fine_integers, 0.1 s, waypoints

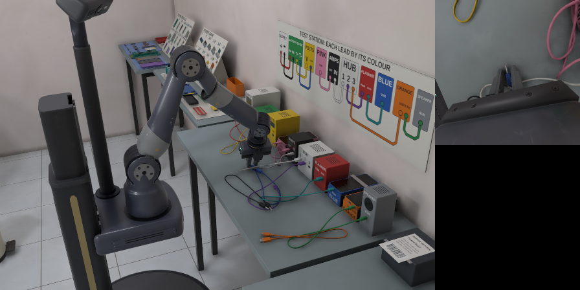R 480 68 815, 3 42 -91, 100 -8 0, 17. Base. Camera -89 -1303 1638, 27 85 -45, 95 -32 -4
47961,6820,81509,-20673,-19054,-4557,1682,0,0,0

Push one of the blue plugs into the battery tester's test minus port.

47836,6850,81410,-20776,-18938,-4467,0,3,-2,1
